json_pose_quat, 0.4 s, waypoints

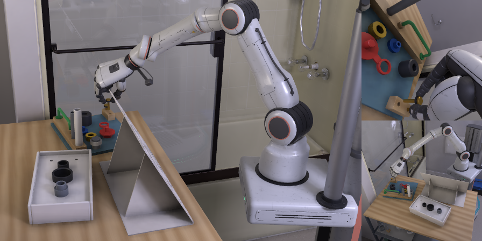R 675 -427 101, 15 -48 -86, 95 30 0, 5, tips 21 46 177, 22 83 179, 9 62 97, -14 57 87, -30 57 78. Base. Camera 402 1439 886, -1 -91 -42, -100 -1 4
{"arm": {"position": [0.675, -0.427, 0.101], "rotation": [0.212, 0.572, 0.778, -0.153], "gripper": 0.005, "thumb": [0.021, 0.046, 0.177], "index": [0.022, 0.083, 0.179], "middle": [0.009, 0.062, 0.097], "ring": [-0.014, 0.057, 0.087], "little": [-0.030, 0.057, 0.078]}, "base": [0.000, 0.000, 0.000]}

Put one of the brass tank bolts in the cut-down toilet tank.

{"arm": {"position": [0.714, -0.363, 0.155], "rotation": [0.210, 0.572, 0.778, -0.154], "gripper": 0.000, "thumb": [0.022, 0.059, 0.173], "index": [0.024, 0.070, 0.174], "middle": [0.009, 0.062, 0.092], "ring": [-0.014, 0.059, 0.081], "little": [-0.030, 0.058, 0.074]}}
